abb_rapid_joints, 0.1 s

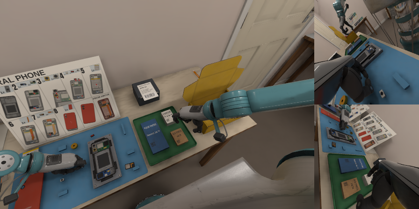R joints 76 81 -106 139 32 -40 45, 333 -242 100, 0 0 -100, 82 57 0, 40, tips 15 9 115, 15 85 116, 6 43 74. L joints 19 42 -29 99 79 -72 -67, 376 208 5, 0 -5 -100, -2 100 -4, 0, tips 18 -35 106, 19 -56 107, 6 -43 68. Torso joints 340. Base. Head -23 52. Camera 126 -29 587, 57 -24 -78, -39 -92 0
T_ROB_R: MoveAbsJ [75.6,81.0,-106.0,139.3,32.3,-40.0,45.4], vmax, fine, tool0;
T_ROB_R: g_MoveTo 39.7;
T_ROB_R: Set_thumb [15.1,9.4,115.2];
T_ROB_R: Set_index [15.1,84.6,116.2];
T_ROB_R: Set_middle [6.4,43.5,73.8];
T_ROB_L: MoveAbsJ [18.9,42.3,-29.1,99.3,79.1,-72.2,-67.2], vmax, fine, tool0;
T_ROB_L: g_MoveTo 0.0;
T_ROB_L: Set_thumb [17.5,-35.1,106.3];
T_ROB_L: Set_index [18.7,-55.7,107.4];
T_ROB_L: Set_middle [6.5,-43.4,68.4];
Set_torso [339.8];
Set_base [0.0,0.0,0.0];
Set_head [-22.9,51.6];

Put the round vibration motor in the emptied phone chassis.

T_ROB_R: g_MoveTo 40.1;
T_ROB_R: Set_thumb [15.3,9.1,114.9];
T_ROB_R: Set_index [15.0,84.8,116.5];
T_ROB_R: Set_middle [6.4,43.0,73.5];
T_ROB_L: MoveAbsJ [19.1,42.7,-28.9,100.4,79.3,-72.7,-66.1], vmax, fine, tool0;
T_ROB_L: Set_thumb [17.6,-37.1,105.8];
T_ROB_L: Set_index [18.7,-54.2,106.5];
T_ROB_L: Set_middle [6.4,-43.3,67.7];
Set_base [0.1,-0.1,0.0];
